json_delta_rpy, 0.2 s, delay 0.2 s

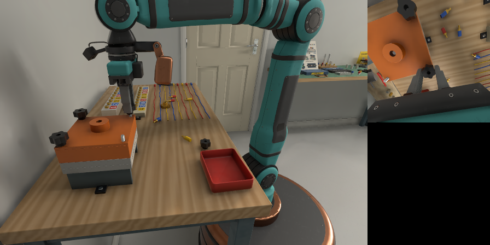R 494 262 151, 0 0 -100, 19 -98 0, 30. Camera 273 731 349, 14 -88 -45, -99 -15 -1

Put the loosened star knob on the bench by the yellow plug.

{"arm": {"position": {"x": -1.1, "y": -1.2, "z": 14.4}, "rotation": {"roll": -0.1, "pitch": 0.1, "yaw": -1.9}, "grip": 0.00}}
